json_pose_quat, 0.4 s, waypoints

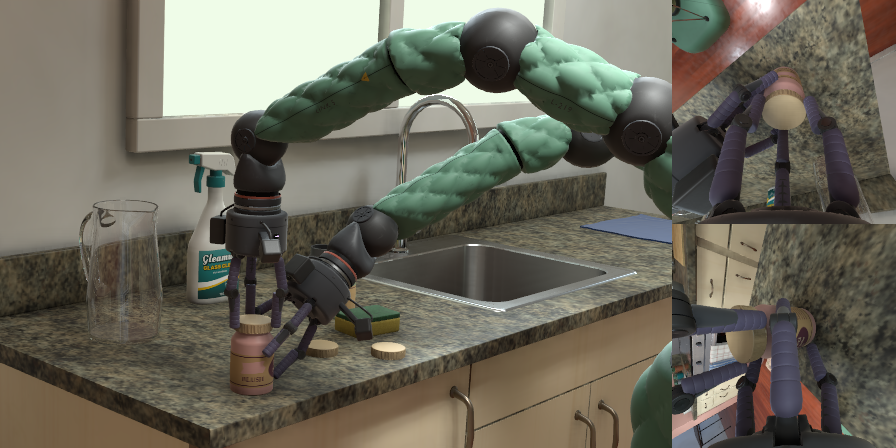R 573 438 50, 14 75 -65, 79 -47 -38, 68. L 576 455 105, 0 0 -100, 9 100 0, 51. Camera -488 1496 511, 65 -74 -18, -74 -67 5
{"right": {"position": [0.573, 0.438, 0.050], "rotation": [0.345, -0.823, -0.381, -0.241], "gripper": 0.068}, "left": {"position": [0.576, 0.455, 0.105], "rotation": [0.001, -0.046, -0.999, -0.001], "gripper": 0.051}}

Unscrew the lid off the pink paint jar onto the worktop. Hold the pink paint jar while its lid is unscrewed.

{"right": {"rotation": [0.344, -0.824, -0.380, -0.242], "gripper": 0.058}, "left": {"position": [0.577, 0.455, 0.104], "rotation": [0.002, 0.453, -0.891, 0.000], "gripper": 0.041}}
